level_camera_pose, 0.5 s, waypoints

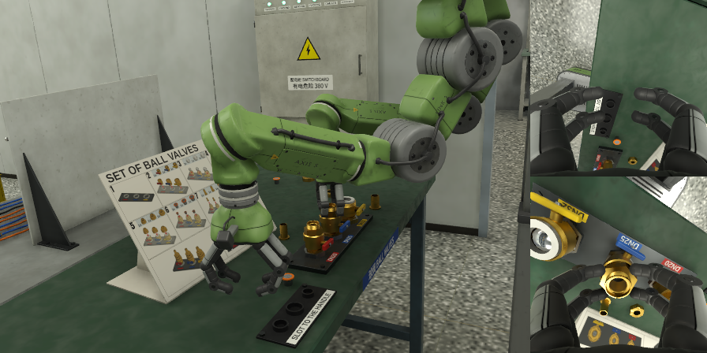R 127 458 1150, 0 100 1, 1 1 -100, 29, tips 18 -24 130, 18 22 130, -18 22 130, -18 -22 130. L -57 399 703, 0 100 0, -96 0 26, 37, tips 19 27 130, 18 -26 131, -18 -26 130, -18 26 131. Base. Camera 532, -2 29 96, 100 8 0
R532614537500600501501501400029t500500500i500500500m500500500r500500500 L486600426500600500404500526037t500500500i500500500m500500500r500500500 B500500500

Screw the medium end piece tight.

R532615537501600500408501462014t500509496i500483492m500483492r500516492 Lt500499500
